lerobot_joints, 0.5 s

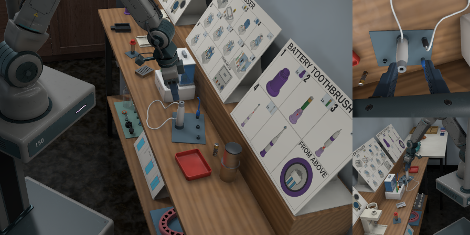R joints -69 26 -33 121 33 24 -21, 425 310 938, 22 16 -96, -53 85 2, 41. Torso joints 528. Base. Camera 941 -789 1811, -32 71 -63, 88 47 8
{"j1.pos": -68.6, "j2.pos": 26.3, "j3.pos": -33.0, "j4.pos": 121.1, "j5.pos": 33.0, "j6.pos": 24.0, "j7.pos": -20.5, "grip.pos": 37, "t1.pos": 528.1, "forward.pos": 0.0, "left.pos": 0.0, "turn_left.pos": 0.0}

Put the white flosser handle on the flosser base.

{"j1.pos": -64.0, "j2.pos": 31.8, "j3.pos": -30.0, "j4.pos": 119.0, "j5.pos": 36.3, "j6.pos": 21.5, "j7.pos": -20.4, "grip.pos": 37, "t1.pos": 528.2, "forward.pos": 0.0, "left.pos": 0.0, "turn_left.pos": 0.0}
